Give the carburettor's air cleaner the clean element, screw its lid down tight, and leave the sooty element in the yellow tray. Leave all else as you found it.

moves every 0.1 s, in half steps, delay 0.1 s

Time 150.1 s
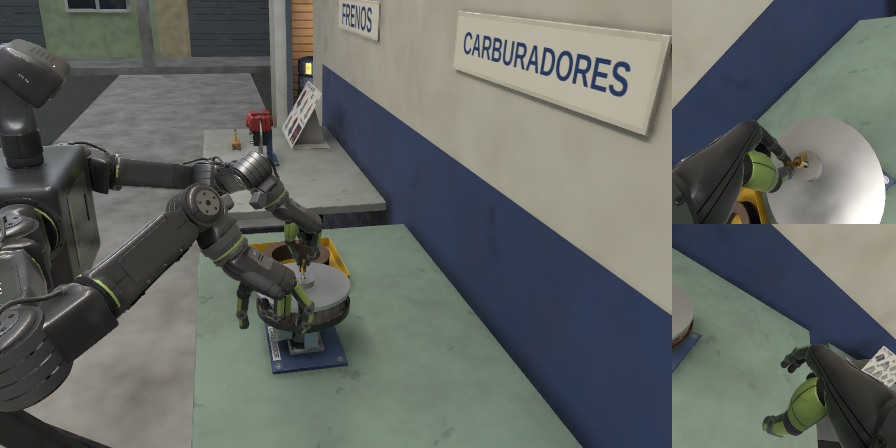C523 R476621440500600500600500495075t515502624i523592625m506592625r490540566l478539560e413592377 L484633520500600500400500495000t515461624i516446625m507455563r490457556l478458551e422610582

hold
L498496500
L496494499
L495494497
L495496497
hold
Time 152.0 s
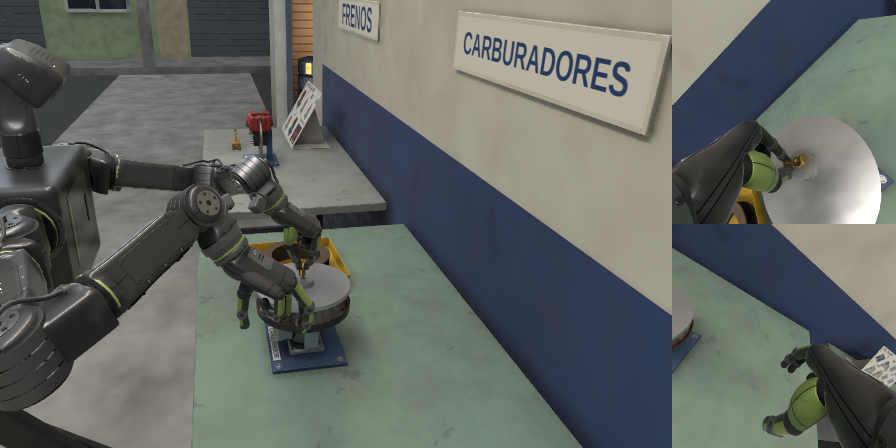C523 R476621439500600500600500495075t515502624i523592625m506592625r490540566l478539560e413592377 L484635519500600500400500495000t515460624i516446625m507455563r490457556l478458551e422611581

hold
hold
L498496502
L498496502502500500500
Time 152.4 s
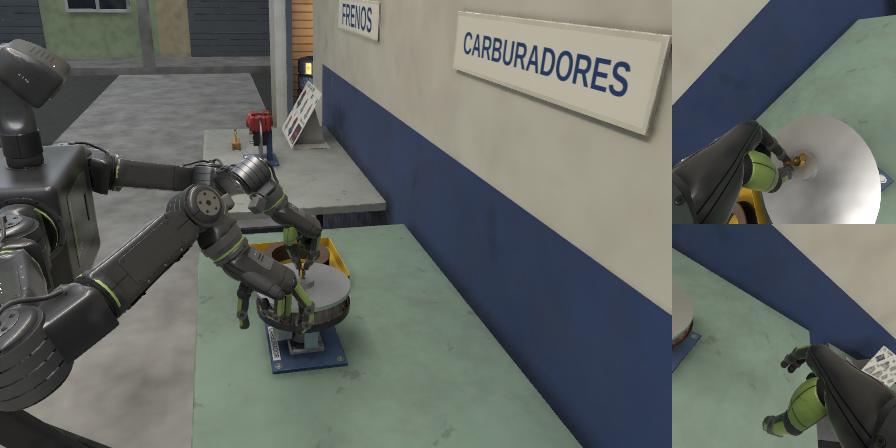C523 R476621440500600500600500495075t515502624i523592625m506592625r490540566l478539560e413592377 L483635519500600500400500495000t515460624i516446625m507455563r490457556l478458551e422611581

L500494502508500501500
L500494502514500500500
L500494502
hold
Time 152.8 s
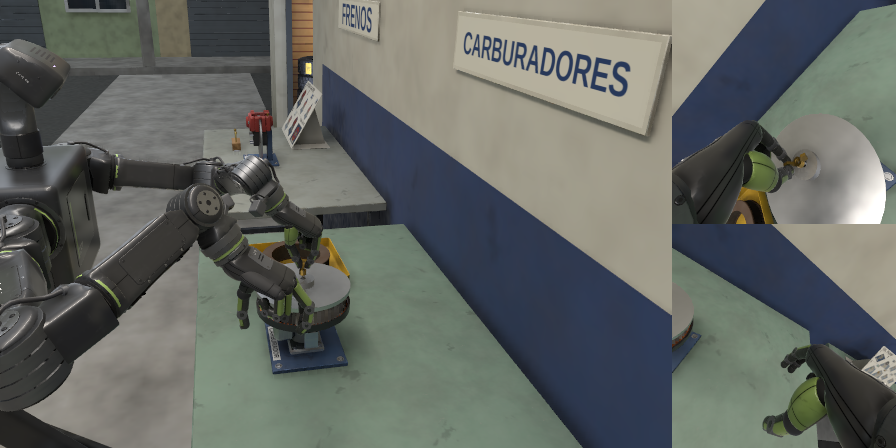C523 R476621439500600500600500495075t515502624i523592625m506592625r490540566l478539560e413592377 L484634520500600507400500495000t515460624i516446625m507455563r490457556l478458551e423609580

hold
hold
L498500502
L498506500
L498510500
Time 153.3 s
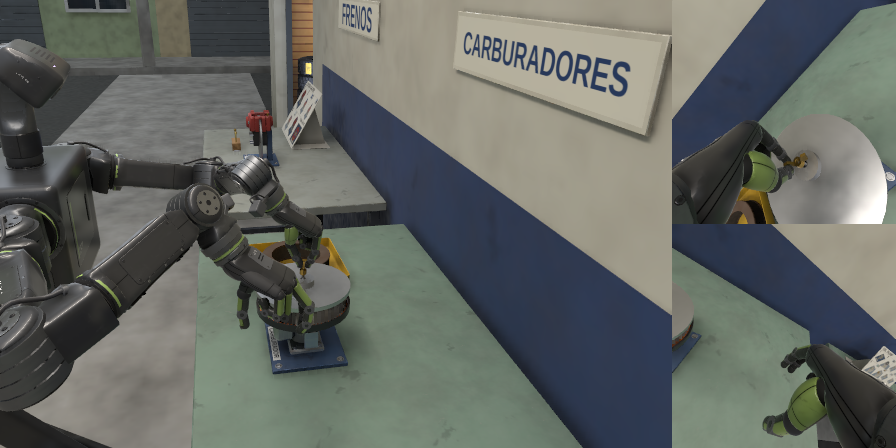C523 R476621440500600500600500495075t515502624i523592625m506592625r490540566l478539560e413592377 L484634520500600507400501495000t515460624i516446625m507455563r490457556l478458551e423609579

L496510503
L496506503
L498498502
hold
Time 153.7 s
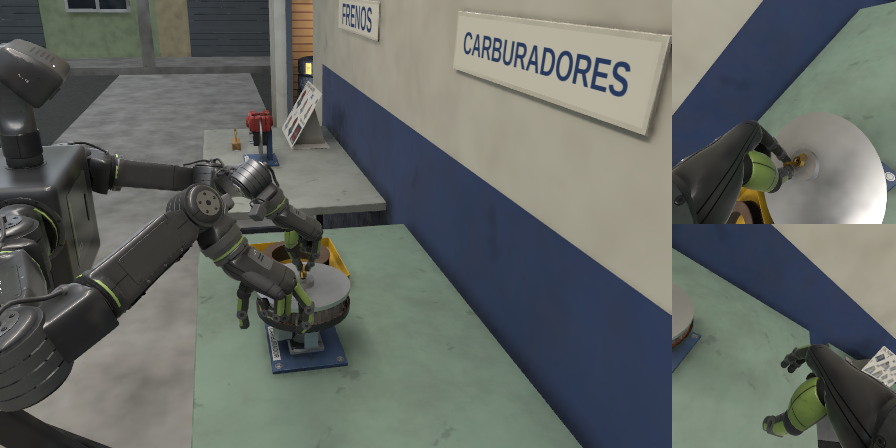C523 R476621439500600500600500495075t515502624i523592625m506592625r490540566l478539560e413592377 L484636520500600507400501495000t515461624i516447625m507455563r490457556l478458551e422610580

hold
hold
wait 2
L498498502500508500500t501493498i501507498
L498498502500514500500t500497499i500503499
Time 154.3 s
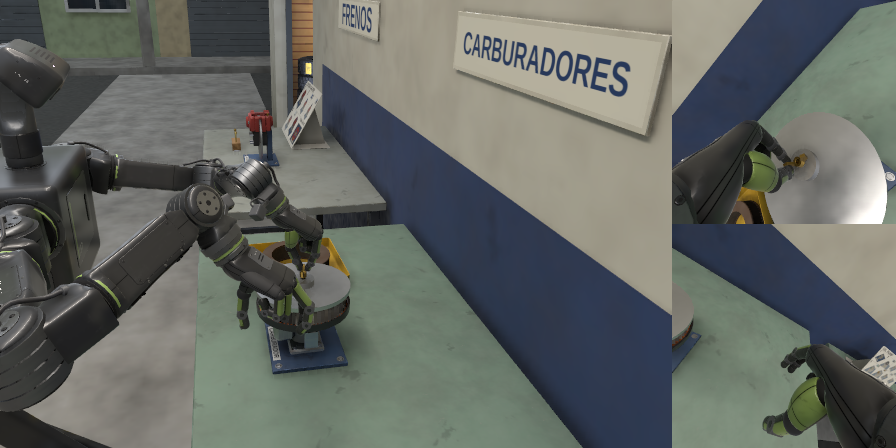C523 R476621439500600500600500495075t515502624i523592625m506592625r490540566l478539560e413592377 L484636520500600507400501495000t515461624i516447625m507455563r490457556l478458551e423610579

L500498502500514500500t500501500i500499500
L500498502500510500500t500503500i500497500
L498498502500506500500t500504500i499495500
L498498500t500515500i499483500m500500502r500501502l500501501
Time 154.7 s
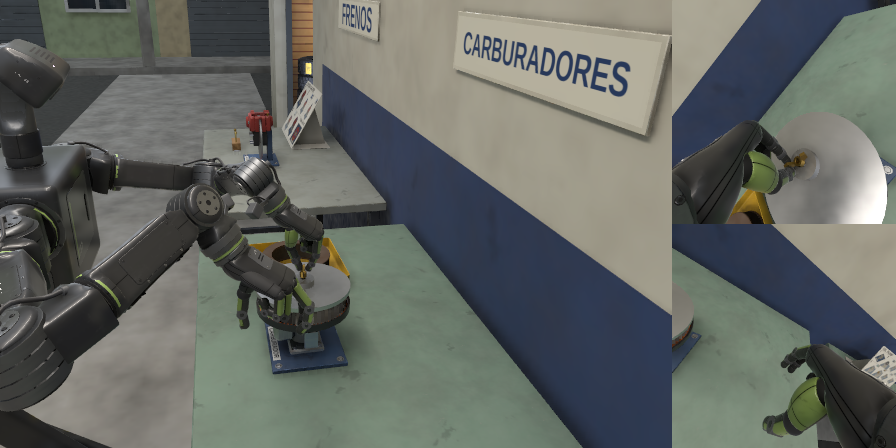C523 R476621440500600500600500495075t515502624i523592625m506592625r490540566l478539560e413592377 L484636520501600508400500505000t515464624i516445625m507455563r490457556l478458551e422610581

L495498497497502496500t500523500i499477501m500501507r500502506l501502505
L491498493497502492500t500519500i499480500m500501505r500501505l500502504
L489498492497502492500m500502508r500501503l501502506
L489498492497502492500m500500505r500502504
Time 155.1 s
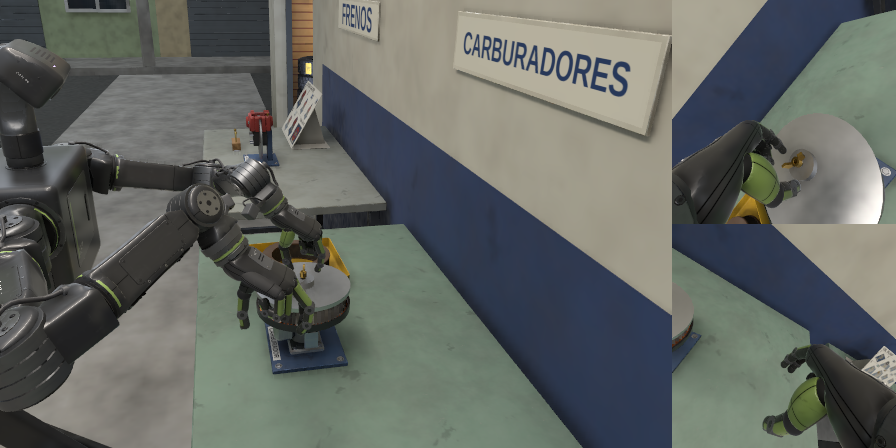C523 R476621440500600500600500495075t515502624i523592625m506592625r490540566l478539560e413592377 L484636519504600506400504506030t515484624i515423625m507456568r490459561l478460555e421611582

L491500491497502492500i500499500m499500505l501501504
L491500491495502493500
L491498491495502493500r500500502
L491498491497502494500m500500501
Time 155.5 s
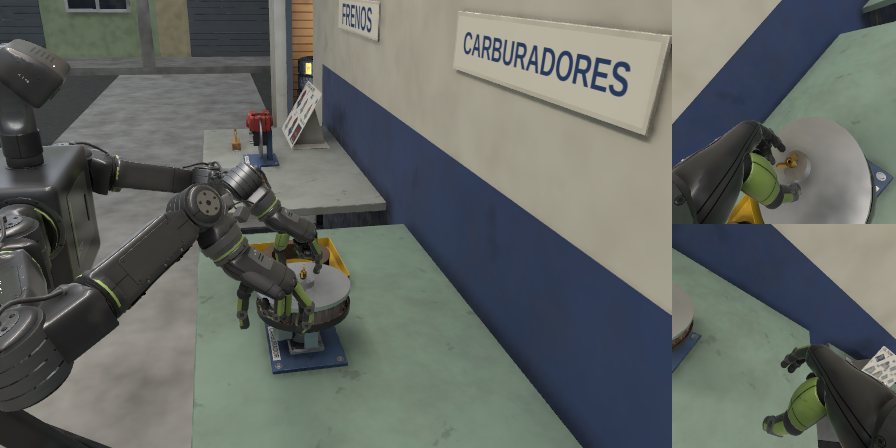C523 R476621439500600500600500495075t515502624i523592625m506592625r490540566l478539560e413592377 L482636516510599503401509508033t515486624i515421625m506456574r490461564l479461559e420613583

L491498493497502494500r500499501
L491498491497502492500r500499501
L491498491497502492500
L487498492497502492500
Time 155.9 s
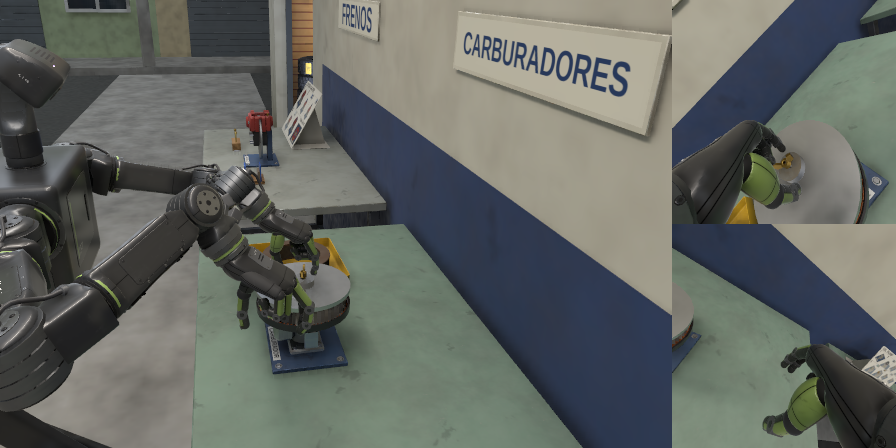C523 R476621440500600500600500495075t515502624i523592625m506592625r490540566l478539560e413592377 L481636514515599501401515509033t515486624i515421625m506456574r490460566l479461559e420615584

L468498489
L451498487
L449498508
L459498535
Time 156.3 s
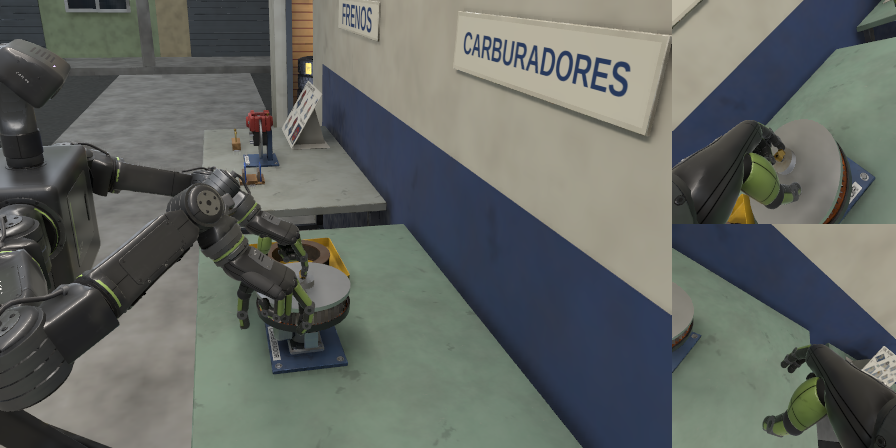C523 R476621439500600500600500495075t515502624i523592625m506592625r490540566l478539560e413592377 L474636512517598499402517509035t515486624i515417625m506456574r490460566l479461559e419617584

L488498552i500505500e477496546
L518498552i500506500
L543500530500498500500
L554500498i499499500
